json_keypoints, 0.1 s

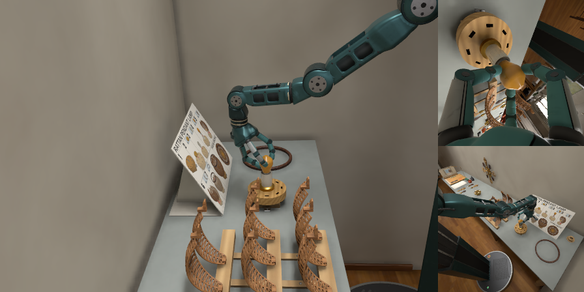R 450 228 161, -62 -12 -78, -76 -15 63, 40, tips 0 -27 151, 26 15 152, -25 14 151. Base. Camera -319 1245 855, 62 -65 -44, -74 -67 -7
{"arm": {"points": [524.3, 241.9, 253.8, 473.2, 232.2, 141.5, 427.2, 223.0, 179.5], "thumb": [0.0, -27.2, 150.5], "index": [25.6, 14.8, 151.6], "middle": [-24.9, 14.4, 151.1]}, "base": [0.0, 0.0, 0.000]}

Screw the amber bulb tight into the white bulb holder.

{"arm": {"points": [526.2, 238.6, 253.7, 469.1, 230.3, 146.0, 433.9, 224.9, 174.8], "thumb": [0.0, -15.1, 145.8], "index": [5.2, 3.7, 142.4], "middle": [-6.5, 3.3, 142.8]}, "base": [0.2, 0.0, 0.000]}
